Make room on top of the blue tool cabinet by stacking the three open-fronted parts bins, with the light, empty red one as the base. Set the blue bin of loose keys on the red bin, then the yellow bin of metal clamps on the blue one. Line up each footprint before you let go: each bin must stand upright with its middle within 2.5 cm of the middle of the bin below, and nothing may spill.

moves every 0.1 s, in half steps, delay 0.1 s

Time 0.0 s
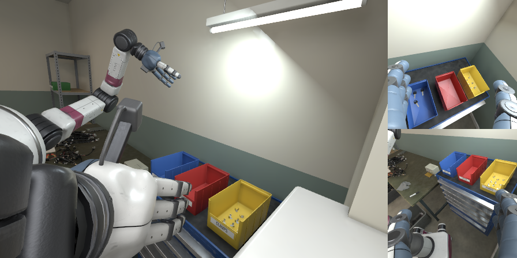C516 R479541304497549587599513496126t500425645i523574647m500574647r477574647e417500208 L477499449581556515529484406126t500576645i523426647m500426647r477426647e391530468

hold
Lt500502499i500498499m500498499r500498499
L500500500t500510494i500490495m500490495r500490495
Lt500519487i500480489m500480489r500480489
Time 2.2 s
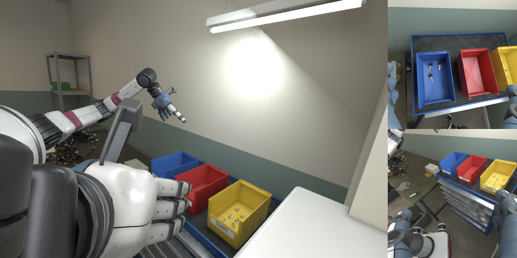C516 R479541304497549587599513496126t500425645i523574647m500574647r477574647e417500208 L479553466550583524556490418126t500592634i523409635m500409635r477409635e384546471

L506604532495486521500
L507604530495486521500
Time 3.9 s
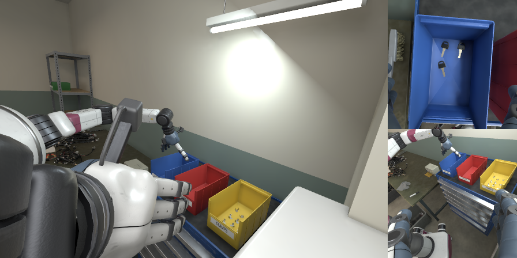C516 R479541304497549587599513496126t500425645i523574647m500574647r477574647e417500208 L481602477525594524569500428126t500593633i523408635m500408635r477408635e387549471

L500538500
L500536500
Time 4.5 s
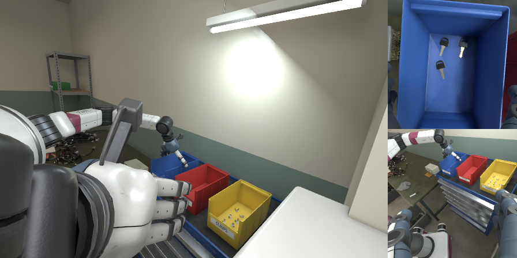C516 R479541304497549587599513496126t500425645i523574647m500574647r477574647e417500208 L481610477525594524569500428126t500593633i523408635m500408635r477408635e387550471

hold
hold
hold
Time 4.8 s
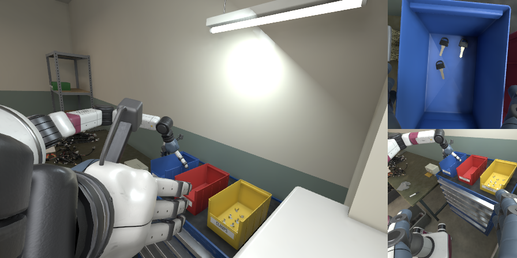C516 R479541304497549587599513496126t500425645i523574647m500574647r477574647e417500208 L481611477525594524569500428126t500593633i523408635m500408635r477408635e387550471

L500500500502500501500t500496503i500505504m500505504r500505504
hold
hold
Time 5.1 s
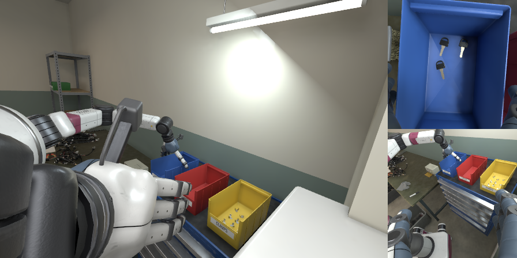C516 R479541304497549587599513496126t500425645i523574647m500574647r477574647e417500208 L481611477525594524569500428126t500592634i523410636m500410636r477410636e388550471

Lt500496503i500505504m500505504r500501500
Li500505504m500505504
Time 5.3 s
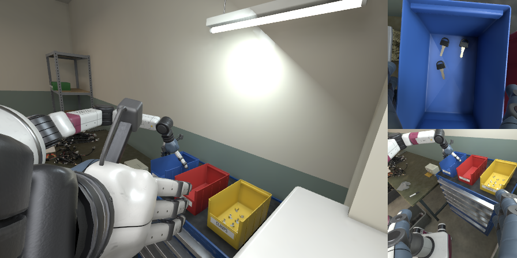C516 R479541304497549587599513496126t500425645i523574647m500574647r477574647e417500208 L481611477525594525569501428126t500590636i523413638m500413638r477412638e388550471

Lt500497503i500505504m500505504
Lt500496503i500507504m500501500r500499499
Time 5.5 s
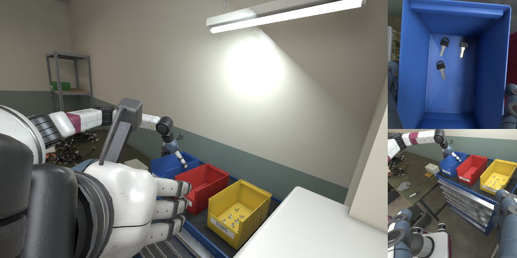C516 R479541304497549587599513496126t500425645i523574647m500574647r477574647e417500208 L481611477525594525569501428126t500588637i523416641m500415640r477412637e388550471

Lt500498501i500508504r500498499
Lt500493503i500505502m500507503r500500501
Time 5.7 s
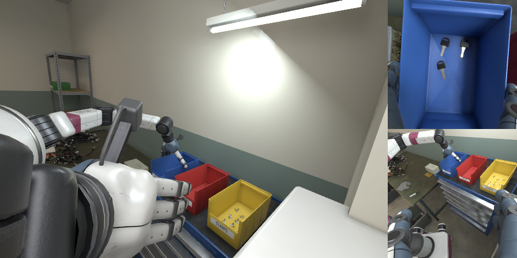C516 R479541304497549587599513496126t500425645i523574647m500574647r477574647e417500208 L481610477525594525569501428126t500587638i523418642m500415640r477411637e388550471

Lt500482508i500511504m500514506r500507504
Lt500470511i500517506m500519508r500514506
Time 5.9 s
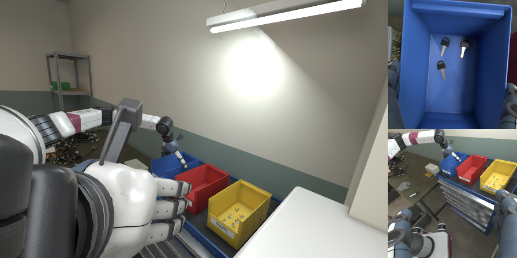C516 R479541304497549587599513496126t500425645i523574647m500574647r477574647e417500208 L481610477525594525569501428126t500585639i523419643m500417641r477413638e388550471

Lt500468511i500520507m500521508r500514506
L499496502i500520507r500510504
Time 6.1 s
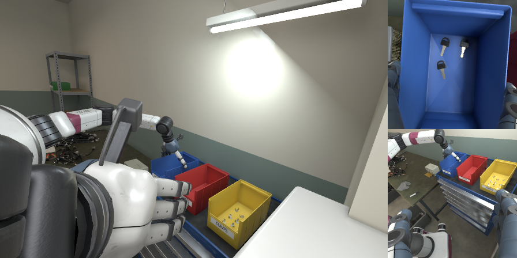C516 R479541304497549587599513496126t500425645i523574647m500574647r477574647e417500208 L481610477525594525569501428126t500584639i523419643m500418642r477417640e388550471

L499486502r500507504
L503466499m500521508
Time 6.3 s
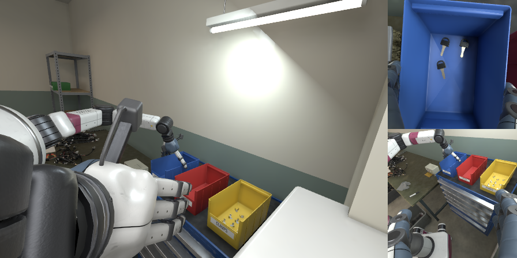C516 R480541304497549587599513496126t500425645i523574647m500574647r477574647e417500208 L481610477524594524569501428126t500583640i523419643m500418642r477417639e387550471

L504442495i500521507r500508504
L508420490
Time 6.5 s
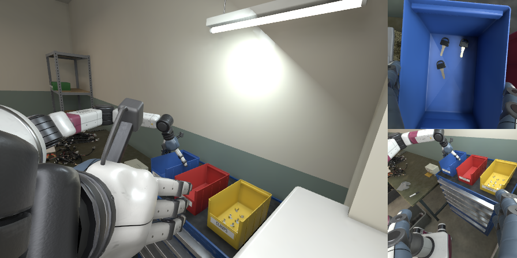C516 R480541304497549587599513496126t500425645i523574647m500574647r477574647e417500208 L481604476525594524569500428126t500576643i523429646m500424644r477417640e388549471

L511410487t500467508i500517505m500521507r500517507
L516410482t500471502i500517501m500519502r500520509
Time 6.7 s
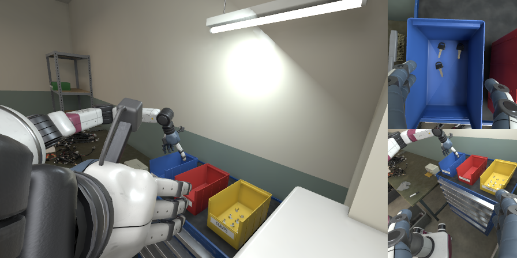C516 R479541304497549587599513496126t500425645i523574647m500574647r477574647e417500208 L482594475525594524569500428100t500555649i523440650m500438650r477426644e389547471

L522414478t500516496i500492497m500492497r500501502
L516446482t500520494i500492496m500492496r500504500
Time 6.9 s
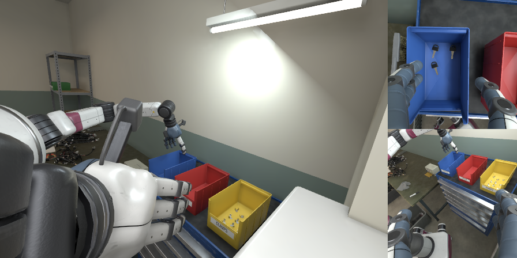C516 R479541304497549587599513496126t500425645i523574647m500574647r477574647e417500208 L484585473525594524569500428085t500547651i523446650m500445650r477435649e392544470

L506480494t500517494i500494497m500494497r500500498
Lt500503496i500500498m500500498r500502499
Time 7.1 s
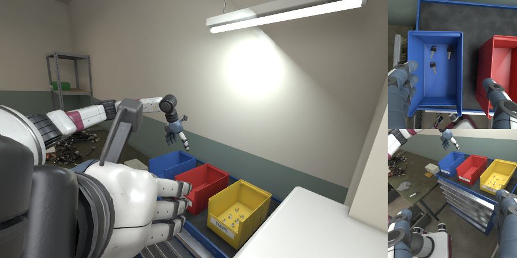C516 R480541304497549587599513496126t500425645i523574647m500574647r477574647e417500208 L485582472525594525569501428108t500563647i523439647m500438647r477435647e394543470

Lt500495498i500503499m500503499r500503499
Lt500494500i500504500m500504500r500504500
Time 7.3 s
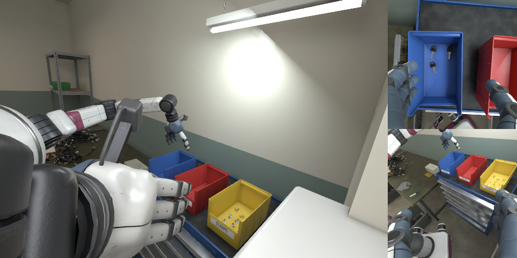C516 R479541304497549587599513496126t500425645i523574647m500574647r477574647e417500208 L485582472525594524569500428105t500561645i523440647m500439647r477436647e394543470

Lt500496500i500505500m500505500r500505500
L500500500t500512500i500489500m500490500r500493500
